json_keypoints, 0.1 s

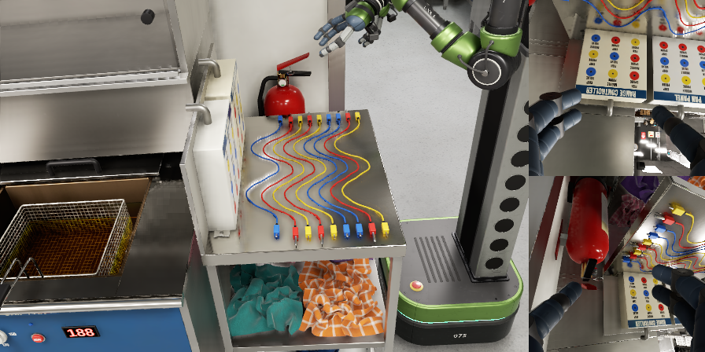R 341 -208 206, 62 29 -73, -42 91 0, 71, tips 0 -45 145, 12 44 147, -12 44 147. L 476 109 323, 80 0 -60, 0 100 1, 72, tips 0 45 146, 12 -44 147, -12 -44 147. Base. Camera 580 1411 878, 6 -80 -60, -100 0 -9
{"right": {"points": [266.4, -242.9, 293.9, 360.2, -249.9, 206.5, 321.8, -167.0, 206.3], "thumb": [0.0, -45.0, 145.5], "index": [11.5, 43.6, 146.8], "middle": [-11.5, 43.6, 146.8]}, "left": {"points": [379.9, 109.1, 394.1, 476.4, 155.1, 322.8, 476.1, 63.5, 322.3], "thumb": [0.0, 44.8, 145.7], "index": [11.5, -43.7, 146.7], "middle": [-11.5, -44.0, 147.0]}, "base": [0.0, 0.0, 0.000]}

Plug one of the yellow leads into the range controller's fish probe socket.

{"right": {"points": [268.8, -243.0, 293.3, 362.6, -250.2, 205.7, 323.9, -166.8, 205.7], "index": [11.5, 43.9, 146.9], "middle": [-11.5, 43.9, 146.9]}, "left": {"points": [382.5, 108.9, 393.6, 478.8, 155.2, 322.0, 478.6, 63.0, 321.5], "thumb": [0.0, 45.1, 145.7], "index": [11.5, -44.1, 147.0], "middle": [-11.5, -44.4, 147.0]}, "base": [-0.4, 0.0, 0.000]}
